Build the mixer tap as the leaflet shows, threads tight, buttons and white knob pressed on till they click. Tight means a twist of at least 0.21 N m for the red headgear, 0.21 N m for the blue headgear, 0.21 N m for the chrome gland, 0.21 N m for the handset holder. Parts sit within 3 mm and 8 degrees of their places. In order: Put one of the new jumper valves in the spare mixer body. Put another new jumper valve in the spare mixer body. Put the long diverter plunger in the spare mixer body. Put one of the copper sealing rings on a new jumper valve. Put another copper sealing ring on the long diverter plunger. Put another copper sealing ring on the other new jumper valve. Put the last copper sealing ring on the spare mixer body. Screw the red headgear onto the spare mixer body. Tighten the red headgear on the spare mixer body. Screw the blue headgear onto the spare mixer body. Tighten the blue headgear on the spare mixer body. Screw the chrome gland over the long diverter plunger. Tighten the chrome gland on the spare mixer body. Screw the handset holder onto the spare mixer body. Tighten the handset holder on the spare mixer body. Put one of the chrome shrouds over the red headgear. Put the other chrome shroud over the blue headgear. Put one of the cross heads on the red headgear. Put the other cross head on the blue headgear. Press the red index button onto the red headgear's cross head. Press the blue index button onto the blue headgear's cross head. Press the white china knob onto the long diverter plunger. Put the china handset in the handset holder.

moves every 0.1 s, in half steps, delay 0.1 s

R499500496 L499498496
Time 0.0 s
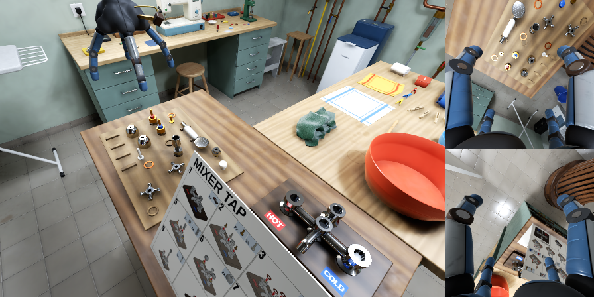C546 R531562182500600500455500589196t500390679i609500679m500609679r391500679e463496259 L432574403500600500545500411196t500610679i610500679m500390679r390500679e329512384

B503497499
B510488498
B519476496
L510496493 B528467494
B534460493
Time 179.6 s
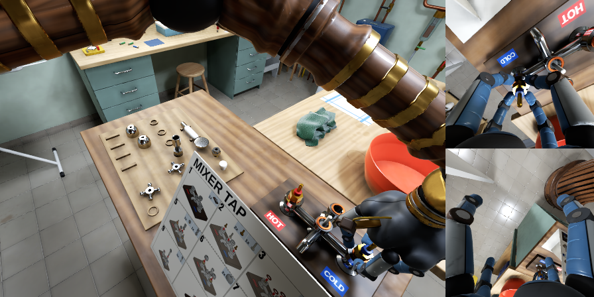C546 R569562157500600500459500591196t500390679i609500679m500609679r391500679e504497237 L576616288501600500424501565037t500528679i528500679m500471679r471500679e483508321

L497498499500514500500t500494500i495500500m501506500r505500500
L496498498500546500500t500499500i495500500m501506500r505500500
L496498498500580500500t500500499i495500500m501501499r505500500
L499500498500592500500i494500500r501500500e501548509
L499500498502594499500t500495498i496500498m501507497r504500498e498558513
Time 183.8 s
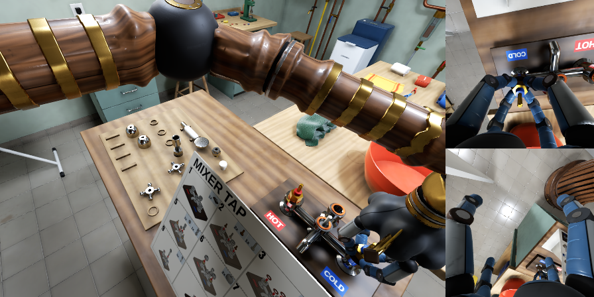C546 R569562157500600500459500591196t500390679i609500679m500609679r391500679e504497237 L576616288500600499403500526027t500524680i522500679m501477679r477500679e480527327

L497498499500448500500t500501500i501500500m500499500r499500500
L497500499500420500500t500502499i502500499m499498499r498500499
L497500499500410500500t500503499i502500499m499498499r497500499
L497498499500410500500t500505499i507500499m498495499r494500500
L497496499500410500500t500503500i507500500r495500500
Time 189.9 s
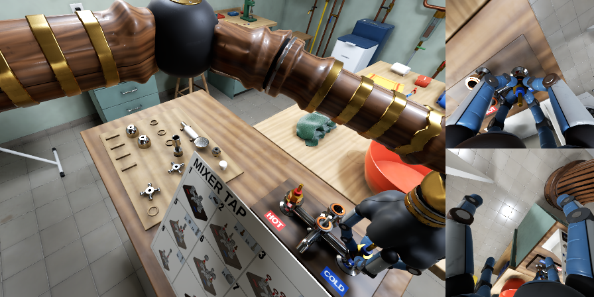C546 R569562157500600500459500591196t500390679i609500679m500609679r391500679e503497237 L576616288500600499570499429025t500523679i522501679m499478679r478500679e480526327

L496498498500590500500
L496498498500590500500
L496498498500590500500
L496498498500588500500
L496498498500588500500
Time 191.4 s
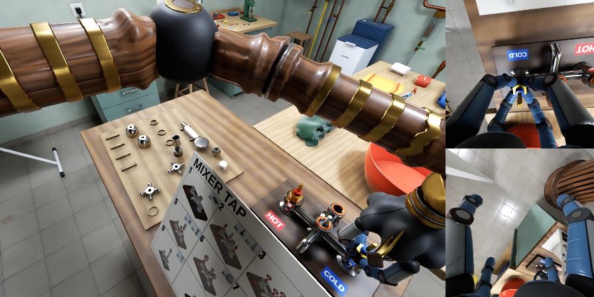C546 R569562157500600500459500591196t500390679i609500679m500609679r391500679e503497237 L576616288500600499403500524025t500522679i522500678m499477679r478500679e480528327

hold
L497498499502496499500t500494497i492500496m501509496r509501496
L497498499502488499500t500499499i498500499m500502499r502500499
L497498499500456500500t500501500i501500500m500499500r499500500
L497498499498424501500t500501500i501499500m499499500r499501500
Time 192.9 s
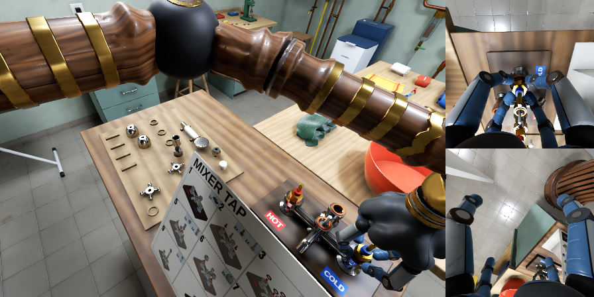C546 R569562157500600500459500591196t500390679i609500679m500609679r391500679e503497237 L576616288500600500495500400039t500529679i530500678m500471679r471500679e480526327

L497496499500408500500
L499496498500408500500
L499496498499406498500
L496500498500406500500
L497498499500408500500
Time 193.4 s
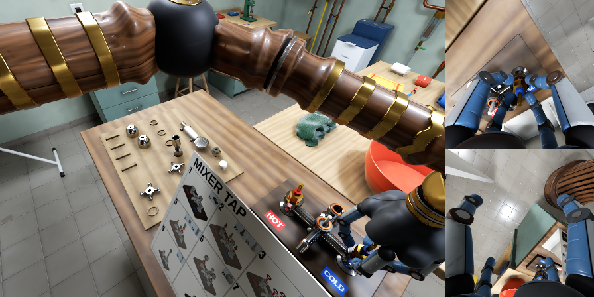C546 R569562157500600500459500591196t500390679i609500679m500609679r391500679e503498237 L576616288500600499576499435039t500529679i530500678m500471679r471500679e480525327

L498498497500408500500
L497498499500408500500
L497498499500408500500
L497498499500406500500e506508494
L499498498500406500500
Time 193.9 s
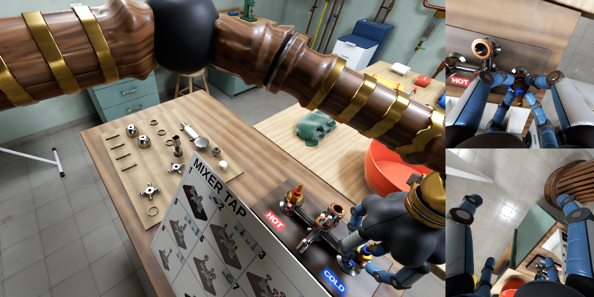C546 R569562157500600500459500591196t500390679i609500679m500609679r391500679e503498237 L576616288500600500598500519039t500529679i530500678m500471679r471500679e480524327

L499498498500408500500
L496500498498408501500
L496498498500408500500
L497496499500408500500
L499496498500408500500
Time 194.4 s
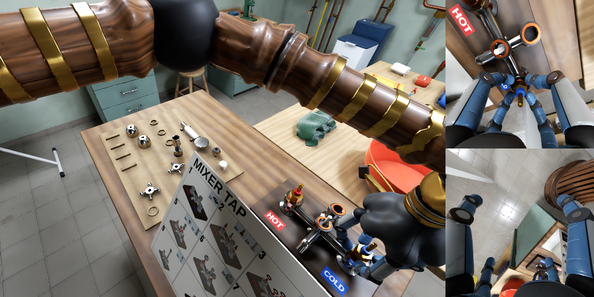C546 R569562157500600500459500591196t500390679i609500679m500609679r391500679e503497237 L576616288500600500545500589039t500529679i530500678m500471679r471500679e480523327

L499498498500406500500
L499498498498406501500
L497498499498408501500
L496498498501408502500e513464478
L498498497500430500500e517450474
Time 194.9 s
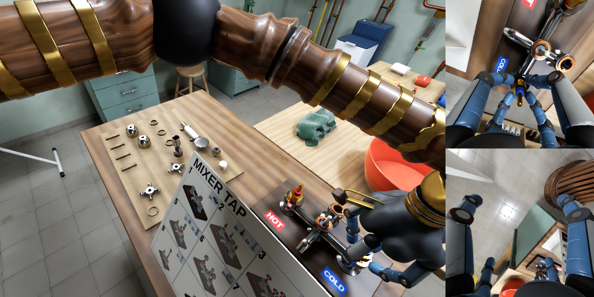C546 R569562157500600500459500591196t500390679i609500679m500609679r391500679e503497237 L576616288500600499457501590039t500529679i530500678m500471679r471500679e481521326

L501494497500468500500
hold
hold
L498498501
hold
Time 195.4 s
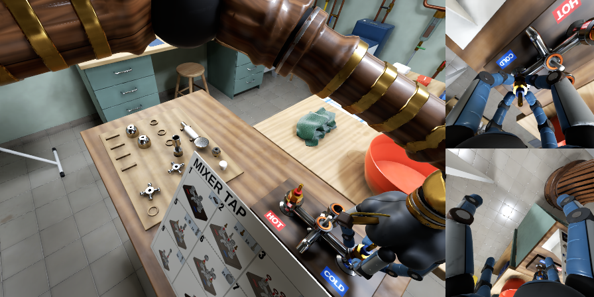C546 R569562157500600500459500591196t500390679i609500679m500609679r391500679e504497237 L576616288500600500431500572039t500529679i530500678m500471679r471500679e482513323

hold
L496498498500502500500t500495500i496500500m500505500r505500500
L497498499500504500500
L499498498500508500500t500495500i496500500m500505500r505500500
L499498498500516500500t500495500i496500500m500506500r506500500
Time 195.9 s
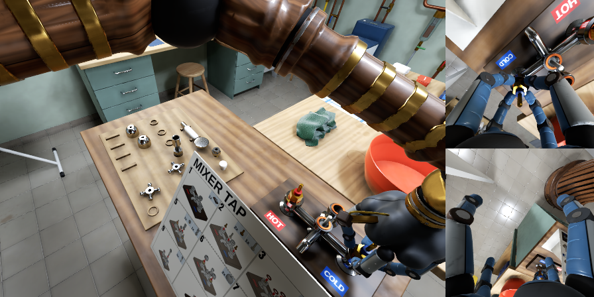C546 R569562157500600500459500591196t500390679i609500679m500609679r391500679e503497237 L576616288500600500431500573034t500527679i528500679m500473679r473500679e482513324

L496498498500546500500t500495500i496500500m500506499r501500499e499524503
L496498498499578498500t500501500i496500500m500501499e498538508
L497500499502590499500t500501499i495500500e494556510
L497500499502592499500t500496499i498500499m502505498r503499499
L497500499500594500500t500487495i487500493m501517492r515499493
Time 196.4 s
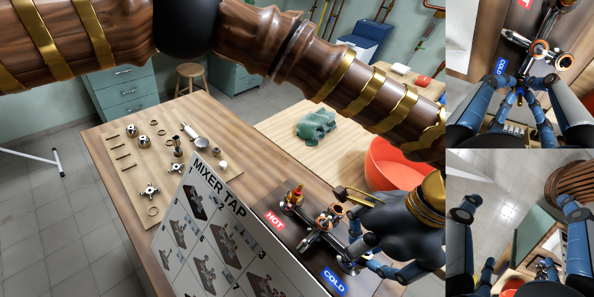C546 R569562157500600500459500591196t500390679i609500679m500609679r391500679e504497237 L576616288500600500479500598029t500524679i522500679m499476679r475501679e481520326

L499498498500594500500t500480489i477500485m501528484r526500485
L499498498502592499500t500477486i471500481m501534479r531501481
L498498497502592499500m501533479
L498496497500594500500
L496496498500594500500m500532480
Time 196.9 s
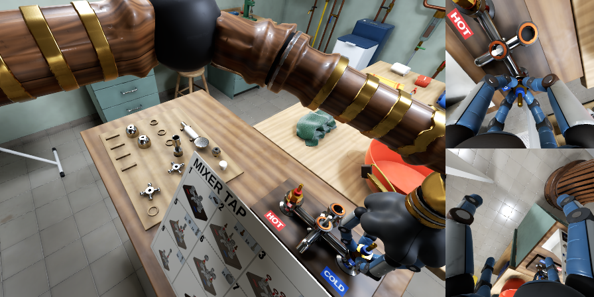C546 R569562157500600500459500591196t500390679i609500679m500609679r391500679e503497237 L576616288500600500564500577024t500521679i520501678m499478679r478499678e481523327

L496496498500592500500i472498482r529502482
L496496498500592500500
L496496498500594500500
L496496498500594500500
L496496498500592500500
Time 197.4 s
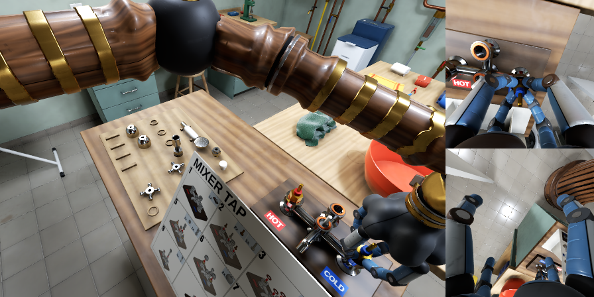C546 R569562157500600500459500591196t500390679i609500679m500609679r391500679e503497237 L576617288500600500600500497024t500522679i520501678m499478679r478500678e481524327

L496496498499584498500
L496496498499572498500
L496496498502564499500
L496496498502562499500
L496496498500560500500r529503482
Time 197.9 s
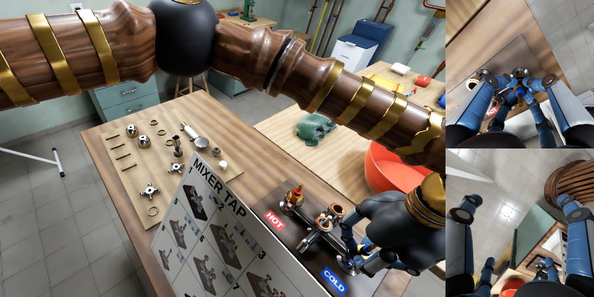C546 R569562157500600500459500591196t500390679i609500679m500609679r391500679e503497237 L576617288501600500569500428024t500521679i520501678m499478679r478499678e480525327

L495496499500560500500
L495496499500562500500
L495496499500562500500
L495496499500562500500
L495496499500562500500
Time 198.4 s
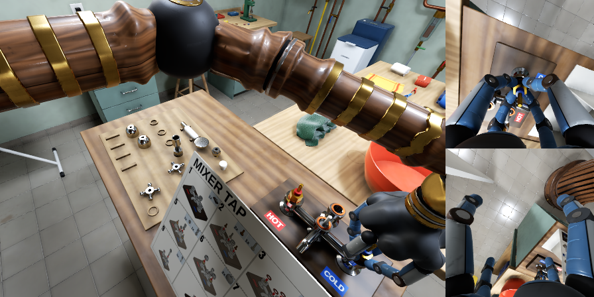C546 R569562157500600500459500591196t500390679i609500679m500609679r391500679e503497237 L576617288501600500516500401024t500521679i520501678m499478679r478500678e480526327

L495496499500560500500
L495496499500560500500
L495496499500562500500
L493496500500564500500
L493496500501552502500i475501483m505532480r530501481
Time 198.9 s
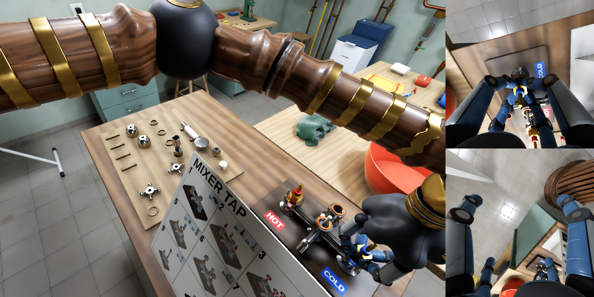C546 R569562157500600500459500591196t500390679i609500679m500609679r391500679e503497237 L576617287501600499459500409024t500521679i519498677m495478679r477502678e480526327

L492496502501534502500i476503484m508532480
L492496502500526500500i477505485m511532480r531498481
L497498499500492500500i476507484r530496481
L501498497500480500500t499477486i473509483m511532479r527494483
hold
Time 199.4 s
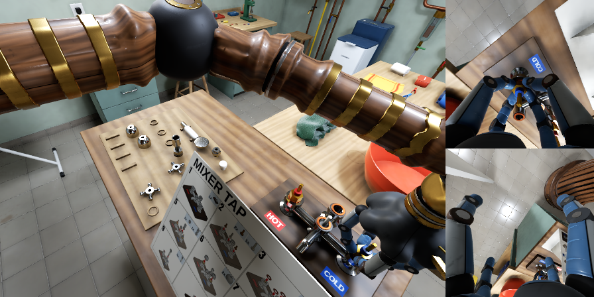C546 R569562157500600500459500591196t500390679i609500679m500609679r391500679e503497237 L576617288500600500434500425024t500522679i520495677m493478679r480505677e480527327

hold
Lt499477486i472509482m510532480r526494484
L500498496500504500500
L500498496500514500500t499477486i472510482m511532480r526493484
L500498496500528500500
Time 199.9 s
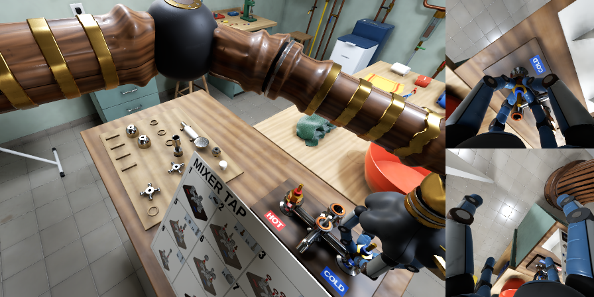C546 R569562157500600500459500591196t500390679i609500679m500609679r391500679e503497237 L576617288500600500437500422024t500522679i521496678m495478679r480504677e480527327

L500498496500546500500t499477486i472512482m513532479r526491483
L500498496500556500500
L500498496500560500500t499477486i473516482m517532479r525486483
L500496496500554500500t499477486i473519482m519531480r524483484
L500496496500538500500t499477486i474522482m520530480r524480484
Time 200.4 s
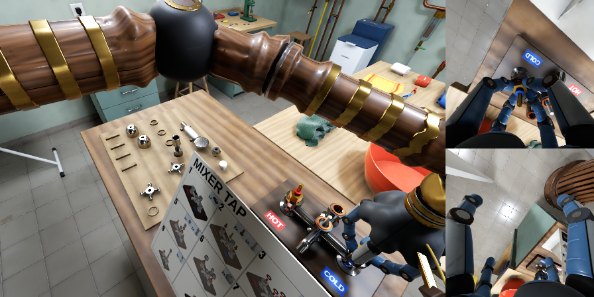C546 R569562157500600500459500591196t500390679i609500679m500609679r391500679e504497237 L576617288500600499410500457022t500521678i518491676m495480678r481510677e480527327

L499498498500496500500t499478486i476525483m514530480r525477483
Lt499478486m514530480r525475483
Lt499477486r525475483
L498498497t499477487
Lt499477487m513530480
Lt499481489i476516485m510527483r524484484
L498498497500502500500t500492496i490504495m504512494r510495495
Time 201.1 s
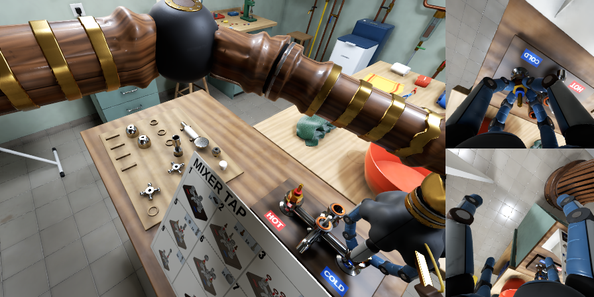C546 R569562157500600500459500591196t500390679i609500679m500609679r391500679e503497237 L576617288500600499409500458022t500521679i518491676m498479678r481509677e480527327

L498498497500500500500t500501500i500501500m500499500r499500500
L498498497500498500500i501501500
L499498498500496500500t500502500i502501500m501499500r499499500
L497486499t500502499i502501499m501499499r499499499
L497470499t500504500i505502500m501496500r496498500
L497450499502496499500t500507500i510505502m502491500r491495501
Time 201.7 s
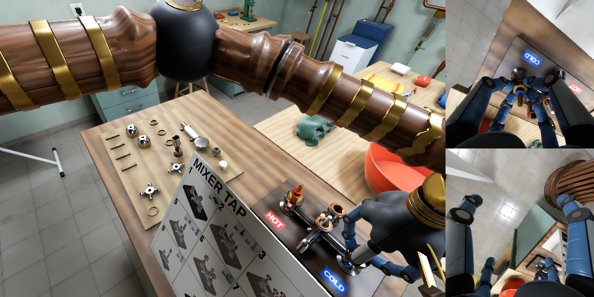C546 R569562157500600500459500591196t500390679i609500679m500609679r391500679e503497237 L576616287500600499410499456028t500524679i521491677m497476679r478510677e480527327

L496432500500488500500i509506502m502493500r491493501
L486418511500470500500i506506502r495493501
L471416529500454500500
L452432549500446500500
L436456565498444501500i501501500
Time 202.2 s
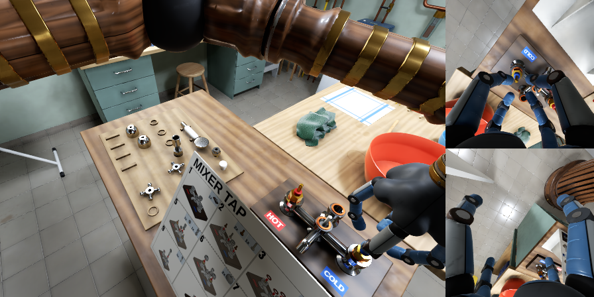C546 R569562157500600500459500591196t500390679i609500679m500609679r391500679e503497237 L573597291501600500422500437042t500531679i530499679m500469678r469501678e476516332

L430478574498444501500
L429490577499444503500
L427500578499444503500
L426506576499444503500
L428510575499446503500
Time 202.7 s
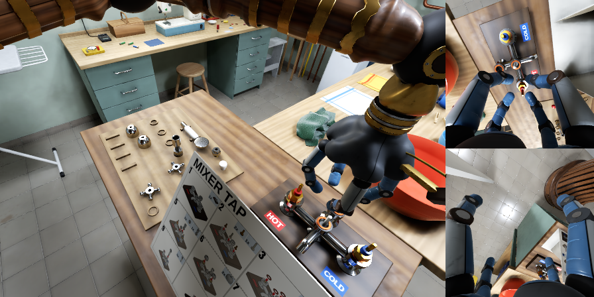C546 R569562157500600500459500591196t500390679i609500679m500609679r391500679e504497237 L554591311501600500466500406042t500531679i531499679m500469678r469501678e456509348

L430514574500446500500r499499500
L429516572500444500500
L429518572499444503500
L432524573499446503500
L431528571501446502500
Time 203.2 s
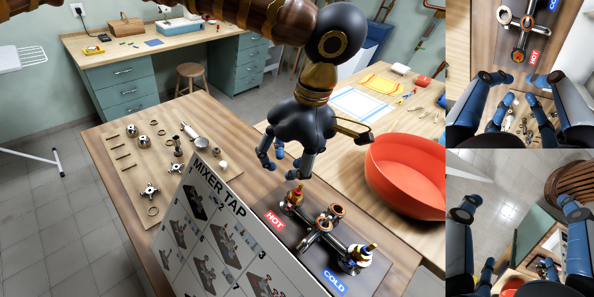C546 R569562157500600500459500591196t500390679i609500679m500609679r391500679e504497237 L535596332501600499520499402042t500531679i531499679m500469678r469500678e434508360

L432530570500446500500
L432532570500446500500
L432536570501444502500
L435536566501444502500
L435538566500446500500
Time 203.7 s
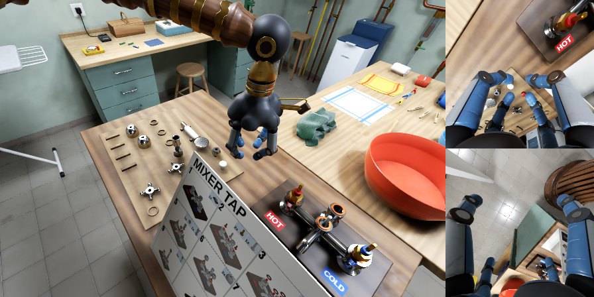C546 R569562157500600500459500591196t500390679i609500679m500609679r391500679e504497237 L516605353500600499568499426042t500531679i531499679m500469678r468500678e414510366

L435540566502446499500
L437540563503444501500
L445536556500446500500
L455534545500446500500
L467532534503448501500
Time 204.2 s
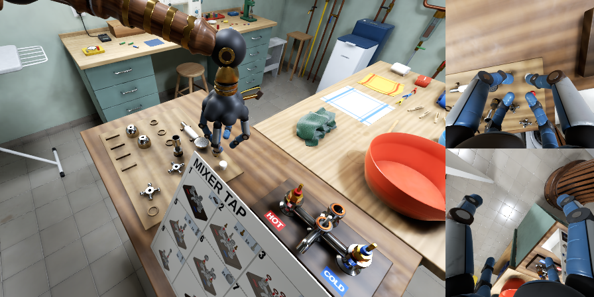C546 R569562157500600500459500591196t500390679i609500679m500609679r391500679e504497237 L499617372500600499596499472042t500531679i531499679m500469678r468500678e399514369

L481528518503466501500
L493522504500488500500
L498514497
hold
hold
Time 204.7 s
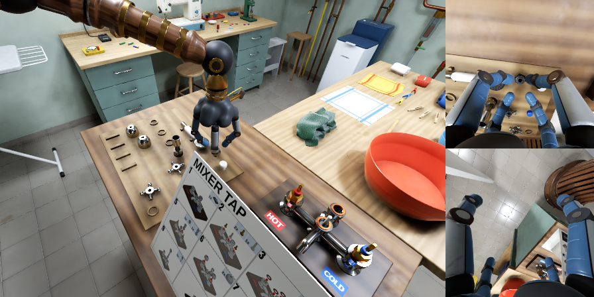C546 R569562157500600500459500591196t500390679i609500679m500609679r391500679e504497237 L494625377500600499600500498042t500531679i531500679m500469678r468500678e396518369

hold
hold
L502506499
L505516501
L503524501
L502528499
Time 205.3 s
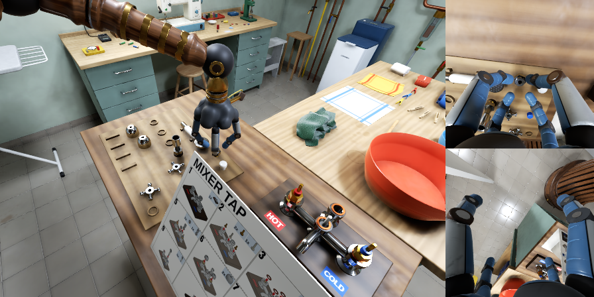C546 R569562157500600500459500591196t500390679i609500679m500609679r391500679e504497237 L495627377500600500600500498042t500531679i531500679m500469678r468500678e397519369

L499524498
L498520497
L498514497
L499508498
L499502498
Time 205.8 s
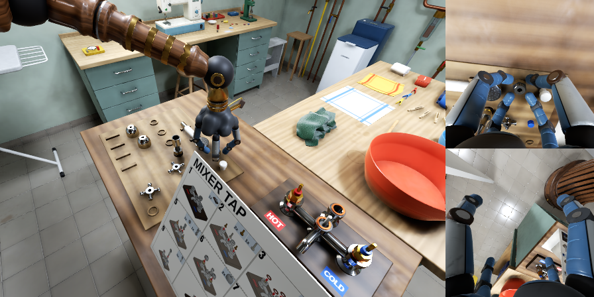C546 R569562157500600500459500591196t500390679i609500679m500609679r391500679e504497237 L495634377500600499600500498042t500531679i531500679m500469678r468500678e398523369

hold
hold
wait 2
L499496498502498499500t500498500i498500500m500502500r501500500
L499498498502496499500t500495500i495500500m500504500r504500500
L499498498500498500500
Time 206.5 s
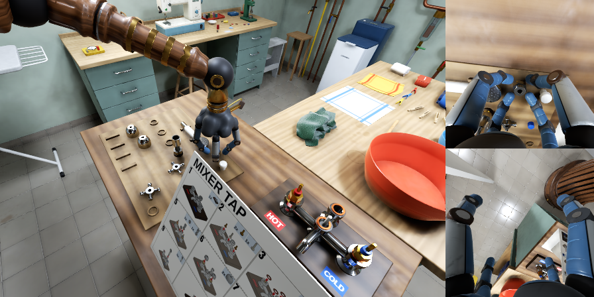C546 R569562157500600500459500591196t500390679i609500679m500609679r391500679e504497237 L495634377501600500600499498042t500530679i531499679m500469678r468500678e398523369

L498498497500502500500t500495500i495501500m500504500r504500500
L498496497500500500500t500495500i495501500m500504500r504500500
Lt500495500i495500500m500504500r504500500
Lt500501500i495500500m500504500r504500500
L499496498501502502500i495500500m501500500r504500501
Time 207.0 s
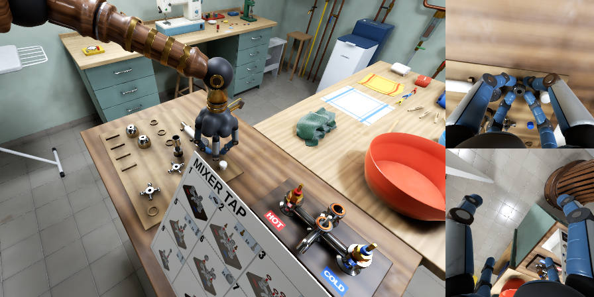C546 R569562157500600500459500591196t500390679i609500679m500609679r391500679e504497237 L495634377500600500600500499029t500523679i524500679m500474679r474500678e398523369

L501484497i500500499r504500501
L501468495500496500500t500496499i495500498m501505498r503500498
L508450486500476500500t500491497i488500494m500512495r510500494
L520440474500454500500t500487494i482499490m500518491r516500490
L536434458500444500500t500488494i481499490m500518491r517500491e530472496
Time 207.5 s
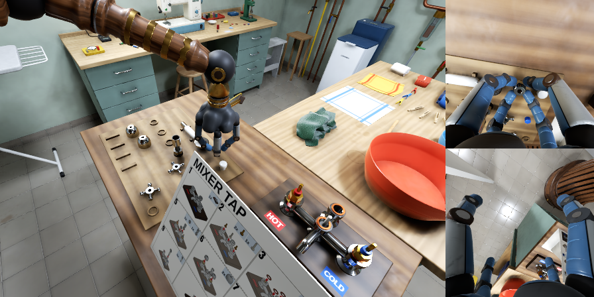C546 R569562157500600500459500591196t500390679i609500679m500609679r391500679e504497237 L496628377500600500600500507027t500523679i522501679m500476679r477500679e398519369

L549436445500442500500i482499490e545474494
L557440436500444500500r516501491e558474491
L560444432500444500500
L560446432500442500500
L560450432500444500500
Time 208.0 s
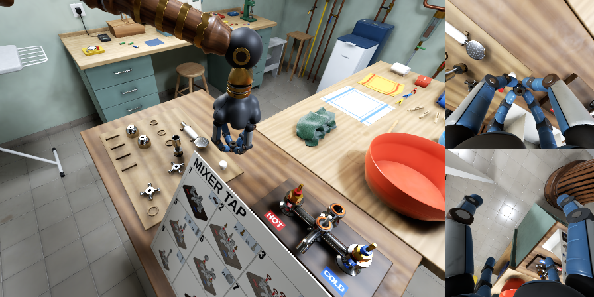C546 R569562157500600500459500591196t500390679i609500679m500609679r391500679e504497237 L509611362500600501581499558025t500521678i521501679m500477678r478500678e409510367

L561454431500444500500
L563456430499444498500
L564460427497444499500
L566466426498444501500i482498490r515501492
L566470426500444500500
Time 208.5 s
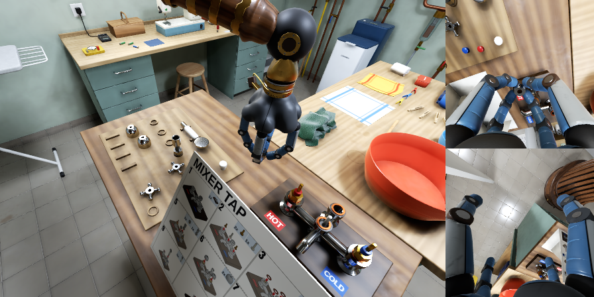C546 R569562157500600500459500591196t500390679i609500679m500609679r391500679e504497237 L525600345500600500544499590025t500521678i521501679m500477678r478500678e427502361

L567474425502444499500
L566480424500444500500
L568484423499444498500
L568488423501442497500
L566494424501442497500
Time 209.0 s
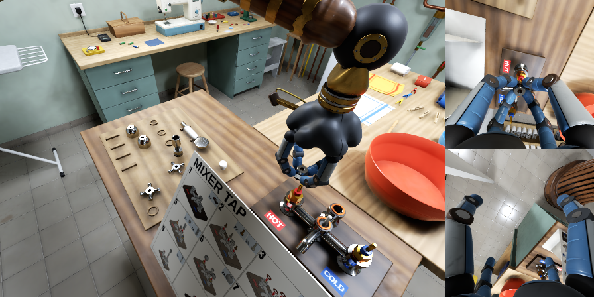C546 R569562157500600500459500591196t500390679i609500679m500609679r391500679e504497237 L546594322500600500484500599025t500521678i521501679m500477678r478500678e449497350

L560504429499444498500
L551516442500444500500
L531532463500446500500
L511542484499450498500
L500536496501470497500t500489494i482498490m501518491r514501493
